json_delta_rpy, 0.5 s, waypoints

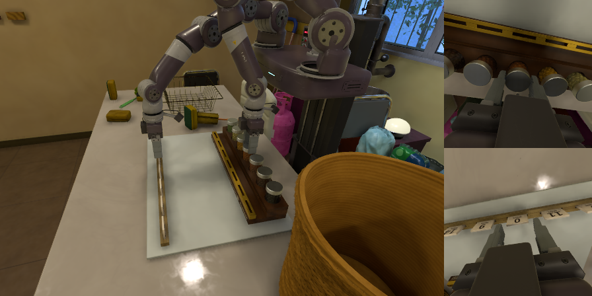R 542 15 81, 0 0 -100, 0 -100 0, 59. L 216 103 111, 0 0 -100, 0 -100 0, 47. Base. Camera 512 809 582, -22 -81 -54, -97 24 3

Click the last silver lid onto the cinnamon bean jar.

{"right": {"position": {"x": -0.7, "y": 0.3, "z": -5.2}, "rotation": {"roll": 0.0, "pitch": -0.1, "yaw": 0.0}}, "left": {"position": {"x": -0.7, "y": -0.4, "z": 0.9}, "rotation": {"roll": 0.1, "pitch": 0.0, "yaw": 0.0}, "grip": 0.40}, "base": {"forward": -0.1, "left": 0.0, "turn_left": 0.0}}
